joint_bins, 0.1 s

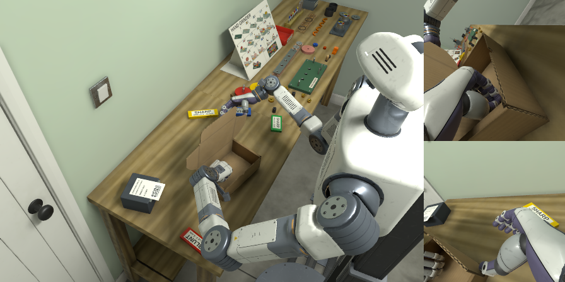R joints 8 17 31 86 67 -82 -4, 515 -353 138, 7 79 -61, 99 -11 -3, 75, tips 14 3 124, 21 92 125, 4 92 125, -13 93 121, -27 92 108. L joints 45 10 -79 67 94 -42 -83, 463 -125 16, 16 -27 -95, 37 91 -19, 0, tips 12 -44 122, 20 -51 123, 4 -55 125, -12 -56 121, -28 -58 109. Torso joints 873. Base. Camera 190 669 1136, 26 -63 -73, -92 -39 2

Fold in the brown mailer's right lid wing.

118 123 127 145 125 134 139 198 128 132 128 128 126 128 128 128 128 128 124 128 128 125 129 128 128 128 129 128 128 128 0 128 129 128 128 128 128 128 128 128 128 128 128 128 128 128 128 128 128 128
